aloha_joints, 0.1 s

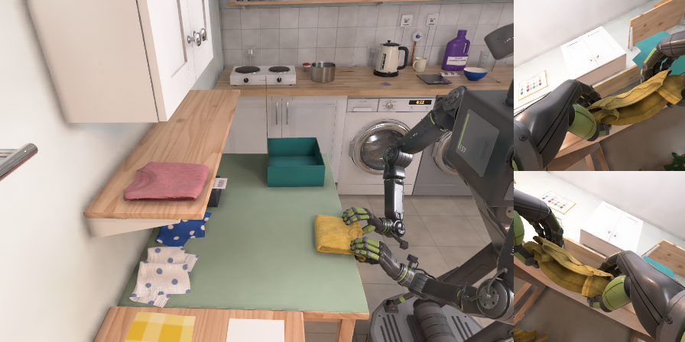R joints 28 26 -105 74 -97 -92 139, 402 -65 809, 94 30 -17, 16 5 99, 44, tips 15 18 125, 21 77 126, 4 78 126, -12 78 122, -28 79 110. L joints 20 29 -89 78 -107 -81 140, 404 61 819, 93 -33 -18, -17 6 -98, 40, tips 16 -20 124, 21 -74 125, 4 -77 125, -12 -77 122, -27 -79 109. Torso joints 459. Base. Camera 670 906 1625, 5 -86 -51, -100 -4 -3
[0.344, 0.502, -1.560, 1.365, -1.876, -1.421, 2.436, 0.42, 0.016, -0.020, 0.124, 0.021, -0.074, 0.125, 0.004, -0.077, 0.125, -0.012, -0.077, 0.122, -0.027, -0.079, 0.109, 0.484, 0.455, -1.824, 1.298, -1.695, -1.614, 2.422, 0.46, 0.015, 0.018, 0.125, 0.021, 0.077, 0.126, 0.004, 0.078, 0.126, -0.012, 0.078, 0.122, -0.028, 0.079, 0.110, 0.459, 0.000, 0.000, 0.000]

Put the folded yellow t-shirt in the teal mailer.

[0.341, 0.513, -1.559, 1.395, -1.877, -1.420, 2.417, 0.02, 0.018, -0.048, 0.116, 0.020, -0.059, 0.122, 0.004, -0.068, 0.123, -0.012, -0.071, 0.122, -0.027, -0.072, 0.109, 0.495, 0.471, -1.850, 1.345, -1.688, -1.629, 2.390, 0.37, 0.016, 0.026, 0.123, 0.021, 0.069, 0.124, 0.004, 0.074, 0.125, -0.012, 0.070, 0.122, -0.028, 0.072, 0.109, 0.458, 0.000, 0.000, 0.000]
